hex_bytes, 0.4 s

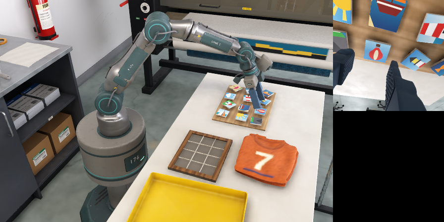R 396 842 1262, 38 92 -5, 39 -11 91, 55. Base. Camera 915, -2 58 82, 100 4 0

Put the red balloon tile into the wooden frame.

8047F687480080080063A800800800
